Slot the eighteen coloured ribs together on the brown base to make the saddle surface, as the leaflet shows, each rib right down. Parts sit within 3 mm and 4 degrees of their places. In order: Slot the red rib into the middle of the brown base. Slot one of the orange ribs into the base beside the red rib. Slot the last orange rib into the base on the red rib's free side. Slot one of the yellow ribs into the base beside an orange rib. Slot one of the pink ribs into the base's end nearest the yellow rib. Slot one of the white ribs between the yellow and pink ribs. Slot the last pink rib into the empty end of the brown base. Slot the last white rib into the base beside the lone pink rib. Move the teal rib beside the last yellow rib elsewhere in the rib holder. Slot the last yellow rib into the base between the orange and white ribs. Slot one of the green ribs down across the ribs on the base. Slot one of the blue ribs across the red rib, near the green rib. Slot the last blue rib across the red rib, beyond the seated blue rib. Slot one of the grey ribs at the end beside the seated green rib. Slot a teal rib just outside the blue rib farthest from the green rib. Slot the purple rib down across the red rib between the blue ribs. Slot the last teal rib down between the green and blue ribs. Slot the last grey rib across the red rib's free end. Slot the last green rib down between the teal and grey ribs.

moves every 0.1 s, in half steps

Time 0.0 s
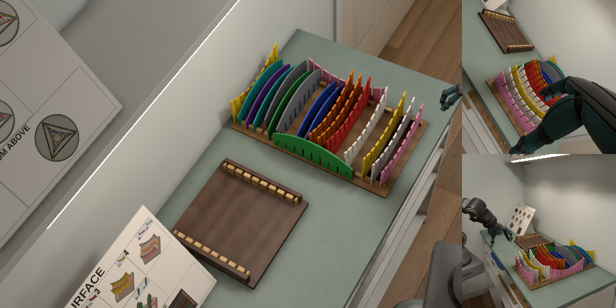C555 R592796469500600500405500531081t513490603i518589604m503590605e625751386

R498500502
R498494502
R498480502e500482500
R498462500e500464500
R498446500e500450500
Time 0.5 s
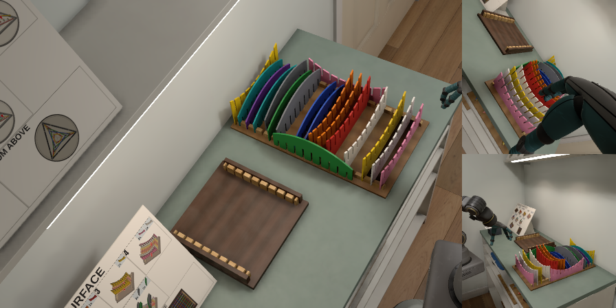C555 R592793469500600500405500531081t513490603i518589604m503590605e625749386

R498440500e498446500
R498442502e498446500
R498446502e500446500
R498452502e502448500
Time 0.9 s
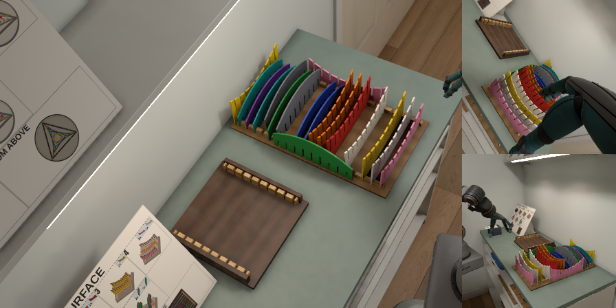C555 R592783469500600500405500531081t513490603i518589604m503590605e625739386

R498464502e502454500
hold
hold
hold
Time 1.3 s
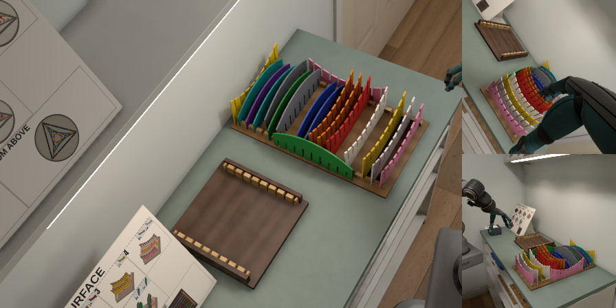C555 R592779469500600500405500531081t513490603i518589604m503590605e625733386

hold
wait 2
R496498499500500498500
R496494501503500495500
R492488500505498487500
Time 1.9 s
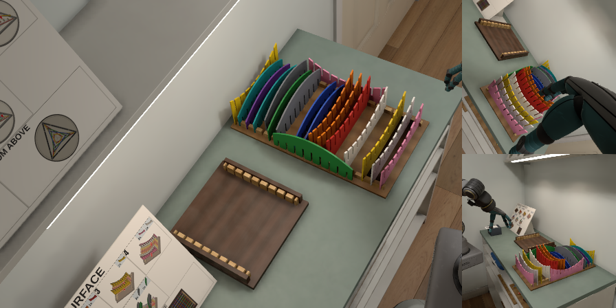C555 R592778469502600501405501531081t513490603i518589604m503590605e624733386

R489482502508498481500
R485478503511498476500
R483474504515496470500
R476474505516496465500
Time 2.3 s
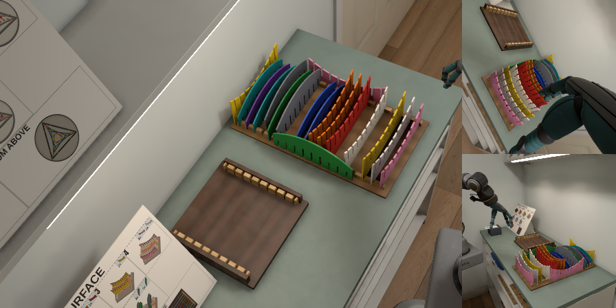C555 R591774470517598509405513530081t513490603i518589604m503590605e620731384

R470474506515494458500
R464476506517492452500e443478491
R457480509518490449500e431478495
R450488513518488447500e426480500
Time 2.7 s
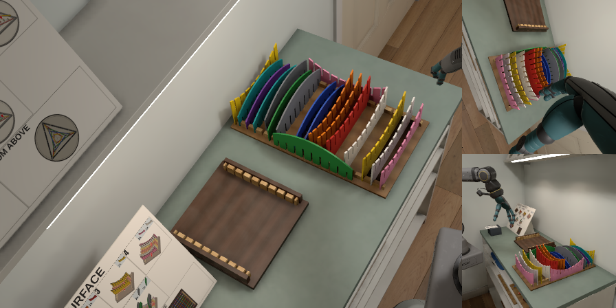C555 R585770471543588520411537528081t513490603i518589604m503590605e610727382

R441498518516486444500e423484507
R434510522515484442500e420488517
R429526525511480441500e418494527
R422542528509476443500e420498536
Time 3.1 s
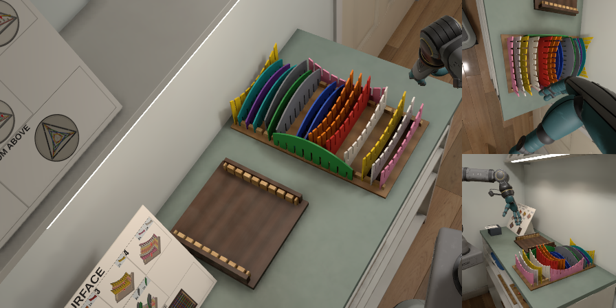C555 R575771475567566533426563524081t513490603i518589604m503590605e596724384

R418558529506474446500
R412574528503470451500
R410590525499466457500e439516562
R407604520494462464500e450522571
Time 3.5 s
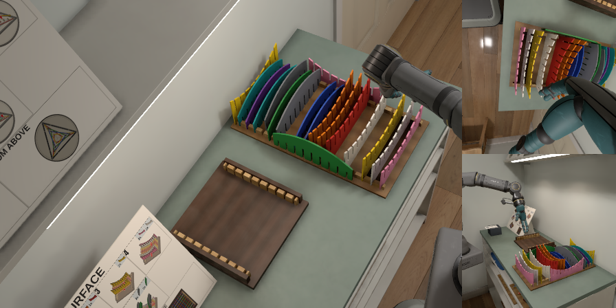C555 R560783480577544547445582513081t513490603i518589604m503590605e583726393

R409614515492460474500e464528580
R400620507487458483500e474532582
R400612496487458493500e486536581
R400602488487460505500e499538580
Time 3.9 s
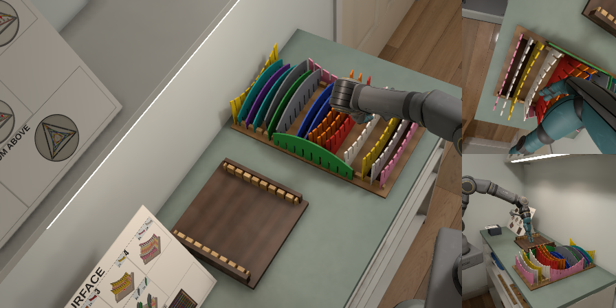C555 R543804482568540561453588495081t513490603i518589604m503590605e577731407

R400586482486462515500e512540576
R400568478487466524500e524540575
R404548479487474532500e535542573
R418532482484488544500e550546570
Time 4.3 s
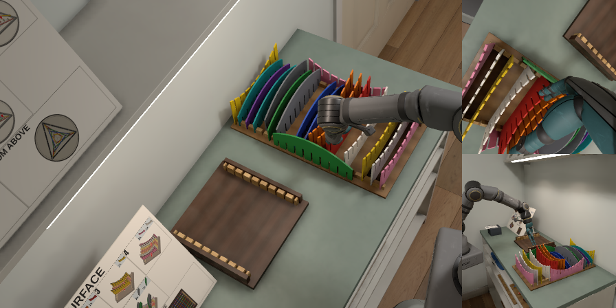C555 R526816478549554569444580478081t513490603i518589604m503590605e580739421

R439520490478508554500e566552570
R463506500472528563500e584560566
R483490513466544568500e598564557
R499470524466552568500e603566543
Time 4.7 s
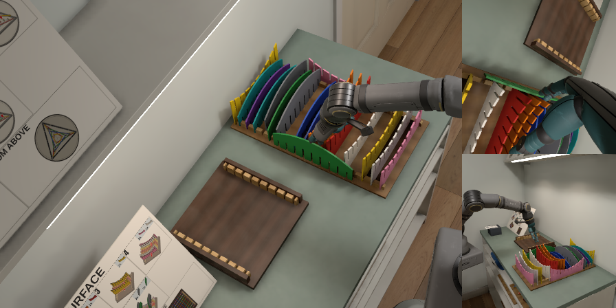C555 R519818478534580550415549480081t513490603i518589604m503590605e593748432

R511452535469552567500e602564531
R522442542472550563500e597560517
R534442542471550557500e589554507
R541454538469548548500e578550501
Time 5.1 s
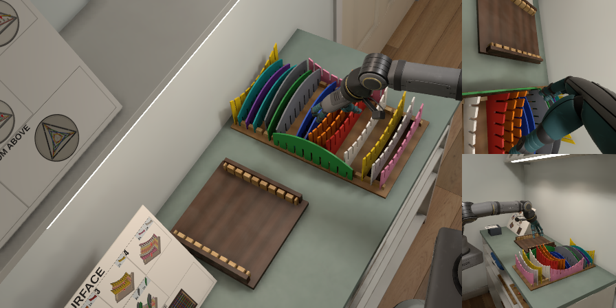C555 R523809484513596526401512504081t513490603i518589604m503590605e610759437

R544470530467546540500e564542496
R542486522466542531500e552538495
R536494514470534524500e541528493
R525498510476524517500
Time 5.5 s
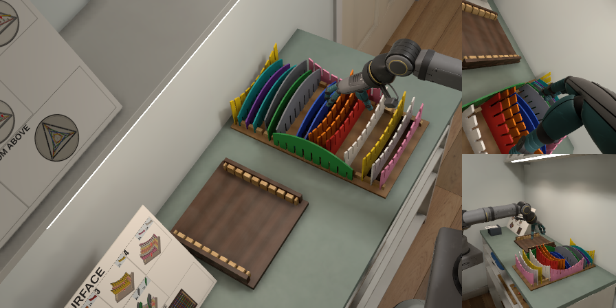C555 R529806487498600506404496527081t513490603i518589604m503590605e620766436

R513500505
hold
hold
R498500500500500500500
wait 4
R498500500
hold
hold
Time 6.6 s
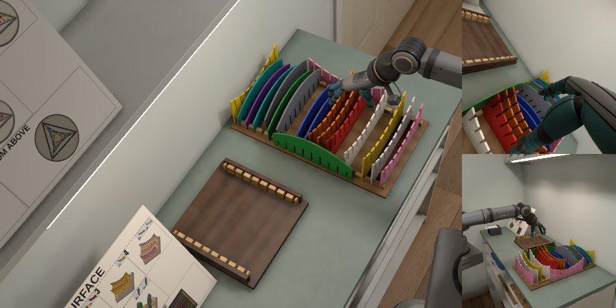C555 R530806487495600502405495530081t513490603i518589604m503590605e621767436

B502501495
B509502482
B518504465
B526506449
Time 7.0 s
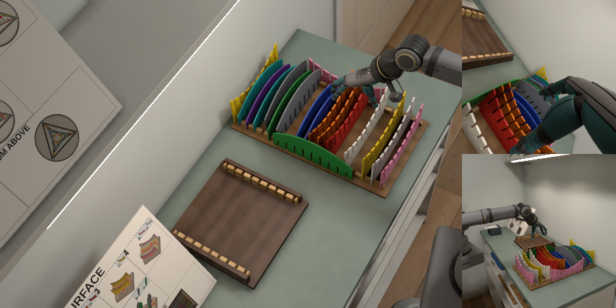C555 R533806491495600502407495535081t513490603i518589604m503590605e621767435

B530507440
B530507438
B528507443
B522506455
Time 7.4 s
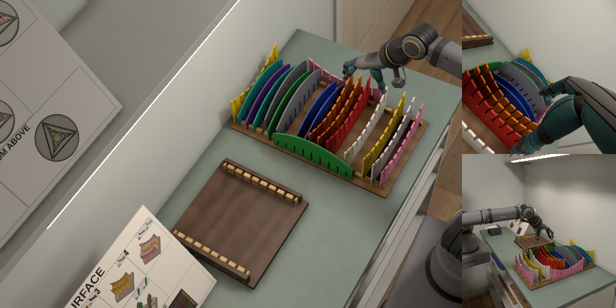C555 R541806504496600503414495551081t513490603i518589604m503590605e618767433

B513503473
hold
hold
hold
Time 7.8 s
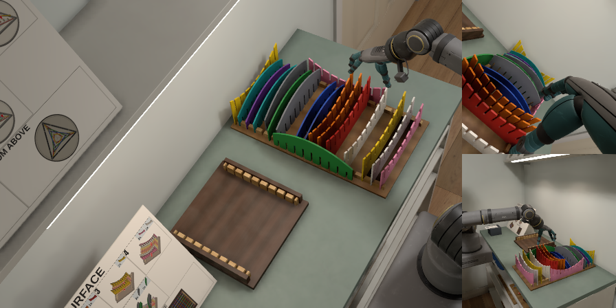C555 R544806507496600503417495555081t513490603i518589604m503590605e617767433

hold
hold
hold
R491514496502500502500t500502501i500498501m500498500
